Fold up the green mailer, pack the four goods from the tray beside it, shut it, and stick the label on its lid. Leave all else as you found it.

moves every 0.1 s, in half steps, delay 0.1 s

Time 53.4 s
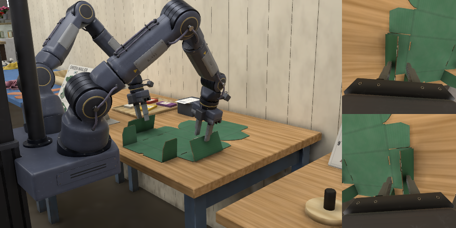C515 R531610579487598515566520428040e508499521 L468610647513598485566480428040e414493632

R549444505480500483500 L510444549520500517500
R558464535488500490500 L541462557512500510500
R565488560 L565488560
R566510569 L576510559
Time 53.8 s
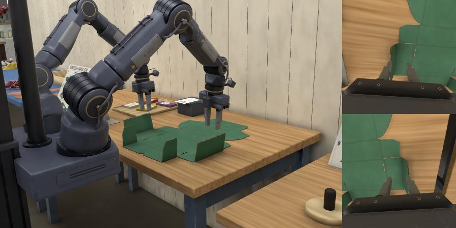C515 R543602586495600506567508426040e507501529 L476602659505600494567492427040e421495629

R561522565 L572524552
R538552547 L551552533
R515574526 L525574514
R503556509 L510556503
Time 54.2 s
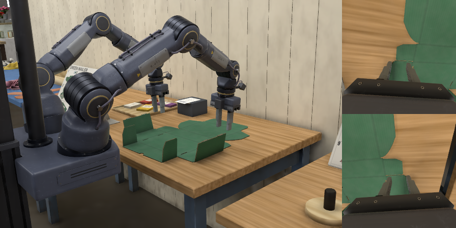C515 R552613596494600506567508426040e512516539 L487613667505600493567492427040e431510634

R500518500 L503518499
L499498497503500499500
hold
R498506499 L500504500
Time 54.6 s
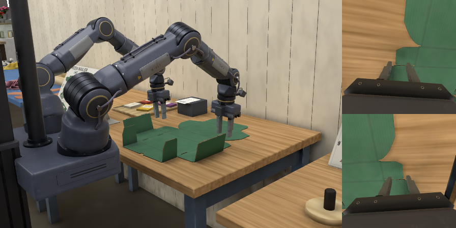C515 R552615597495600506567508426040e512517540 L488615667505600494567492426040e432511634

R497538501 L503536497
R496570501 L506568494
R496564501 L504564493
R496536501 L502536494
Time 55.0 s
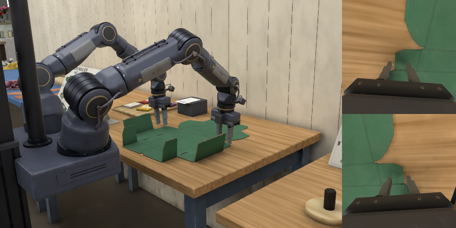C515 R552626597495600506567508426040e514524542 L489626666505600494567492426040e435518635

R490512505 L505512491
R486498510 L511498487
R486482512 L511482485
R491462508 L507464490
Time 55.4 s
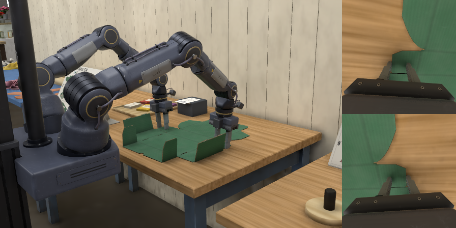C515 R551627598495600505567507426041e513524543 L490627664505600495567493426041e436518634

R486452512 L509452486
R483452515 L512452481
R479458521 L518458476
R476462524 L521462473
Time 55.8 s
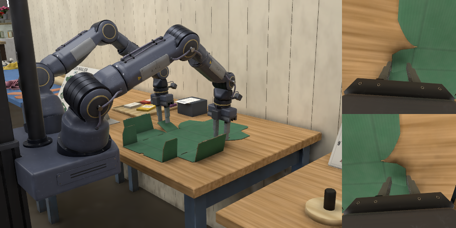C515 R549617600496600505567507426041e511518543 L492617662504600495567493427041e435513631

R470466528 L525466468499500497500
R467470532503500503500 L527470467497500495500
R464474535510500509500 L531476461490500491500
R463480539516500516500 L533480460482500484500
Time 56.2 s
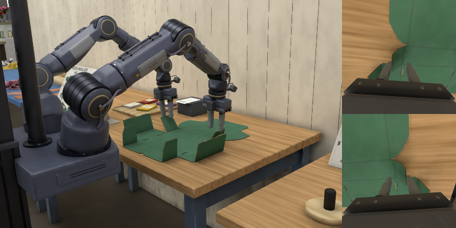C515 R543610606494600508567510426040e508514545 L498610656507600493567490427041e436509628

R463490539519500519500 L534490458478500483500
R463498539521500519500 L534500458478502483500
R466514535521500519500 L532516460479500481500
R470528530519500519500e528540486 L525530468481500481500
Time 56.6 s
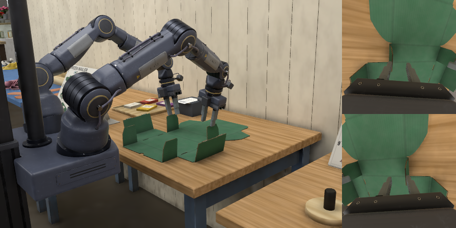C515 R536608614481596521564529429039e510516542 L505607648520596479565471429039e433510632

R476544522521498519500 L518546476478500483500
R486554512523498520500 L511556485476500482500
R484534516526500523500 L514534483474500475500
R483524514528502524500 L510522482475500473500
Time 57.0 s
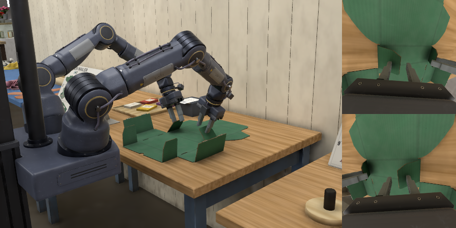C515 R532616619467587536559549436040e517527538 L509616644533587464559451436040e430520641

R486530512525500520500 L507530485476500476500
R489532509518500516500 L508532488483500482500
R492522504512500510500 L504522493490500491500
R496506501 L501506496
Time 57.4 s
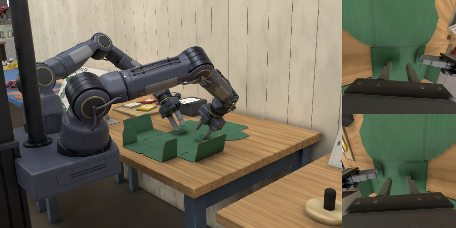C515 R530622621457577548552564443040e522537533 L511621642543577454552436443040e426529648

hold
hold
R499492497492500493500 L496488501511500512500
R500480494483500486500 L490470505523500522500
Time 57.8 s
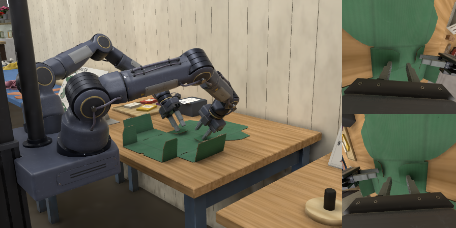C515 R530621621458578546553562442040e521536534 L511621642541580455554440441040e427527646

R503470490480500483500 L486456512530500526500
R505470489480500483500 L480456517530500526500
R508472488480500483500 L479460521530500526500
R511474487481500481500 L476462524530500526500
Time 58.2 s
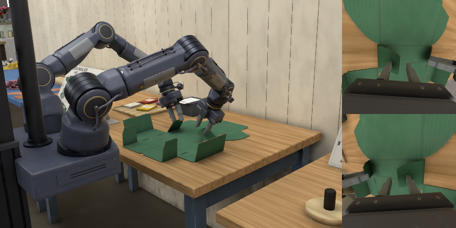C515 R532615618470590532560544433040e516525539 L507612647522595476564468430040e433514635

R514474483483500482500 L474458521530500526500
R514474483482500484500 L472454508530500526540
R516478482480500483500 L470464463524500522540
R518478483481500481490 L468482421518500516540
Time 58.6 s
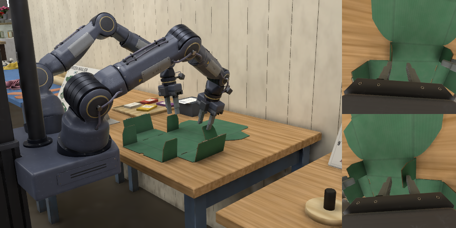C515 R535611615481596521564529429040e511518543 L502604646507600493567490427045e437504622

R526478483481500481500 L468506400513500512540
R532478485480500483500 L472528401510500509540
R537480489480500483500 L481558414505500506536
R537482490482500484500 L486574433
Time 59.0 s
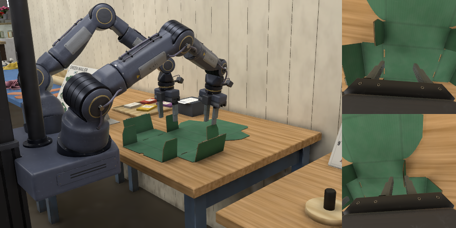C515 R542606612493599507567510426030e507516548 L497610626500600501568500426088e440499609

R525488495 L490554457
R508494496497500497500
L499498497
hold
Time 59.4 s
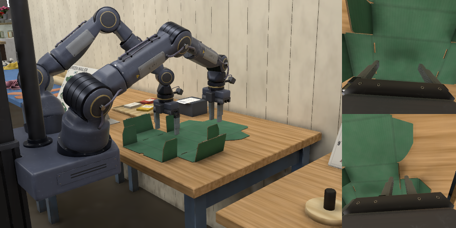C515 R546605612497600503567504426030e506517550 L496617621500600500568501426110e443501607

hold
hold
R497528501499500497500 L500534500
R499554502 L502564501
R499552502 L502562501
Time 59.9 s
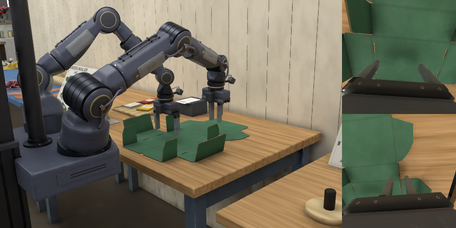C515 R545609612498600502567503426030e506520551 L496622621500600500567501426110e446506608

R500528500 L500536500
R499514497 L498524499
R497514497 L496530499
R500510500 L496532499500500500500
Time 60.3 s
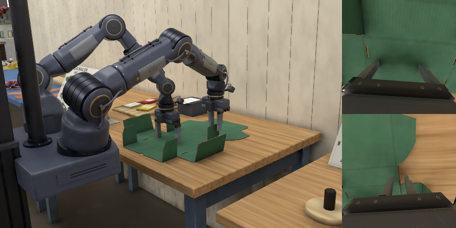C515 R545615612498600502567502426030e507523552 L496627621500600500567500426110e448509609

hold
hold
R500498500500500500495
hold
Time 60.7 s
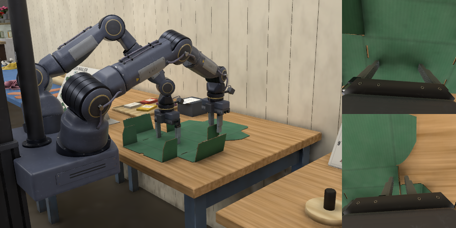C515 R545616612498600502567502426030e507524553 L496627621500600500567500426110e448509609

hold
hold
R498498499500500500495
hold
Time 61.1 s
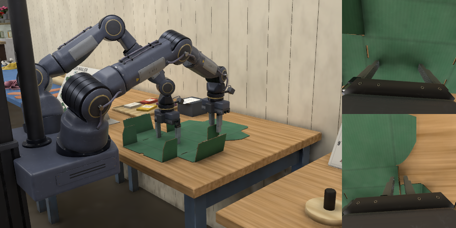C515 R545616612498600502567502426020e507524553 L496627621500600500567500426110e448509609

R500498500500500500495
hold
R500500500500500500495
hold
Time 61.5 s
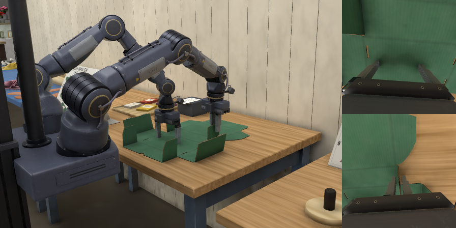C515 R545616612499600502567502426010e507524553 L496627621500600500567500426110e448509609

R500500500500500500497
hold
R500498500500500500497
hold
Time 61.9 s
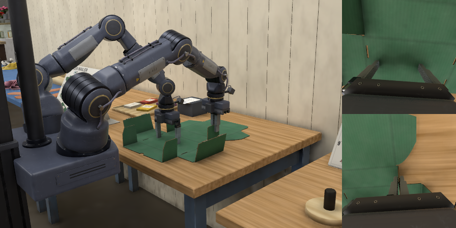C515 R545616612498600502567503426002e507524553 L496627621500600500567500426110e448509609

hold
hold
hold
R500498500500500500505
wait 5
R487486488494498505500
R472474475488498511500
R463472463485498514500
